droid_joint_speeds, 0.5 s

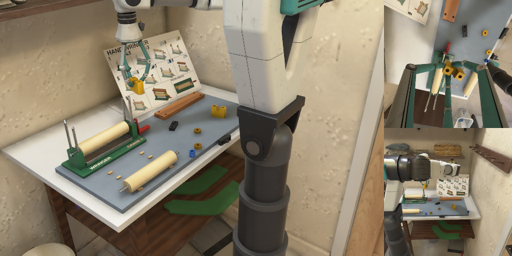R joints 71 36 -75 102 75 -96 -104, 587 -135 238, 0 1 -100, -97 23 0, 20, tips 0 -15 198, 15 8 199, -15 9 199. Torso joints 508. Base. Camera -306 624 706, 56 -67 -49, -77 -63 -3

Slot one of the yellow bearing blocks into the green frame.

[0.09, -0.16, -0.03, -0.17, 0.03, -0.02, -0.43, 0.97, 0.000, 0.000, 0.000, 0.000, 0.000, 0.000, 0.000, 0.000, 0.000, 0.000, 0.000, 0.000, 0.000]
